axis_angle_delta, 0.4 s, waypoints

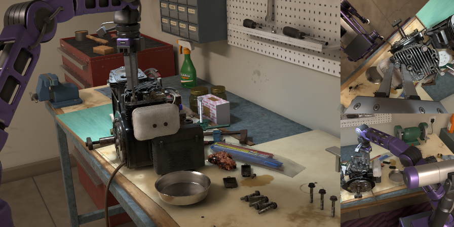R 505 359 268, -1 -1 -100, 71 70 -1, 21. Camera 34 -1009 663, 37 87 -32, 91 -41 -7

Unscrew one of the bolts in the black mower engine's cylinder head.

position: 0.0 0.0 0.0; rotation: -0.01 -0.01 -1.00 54.8
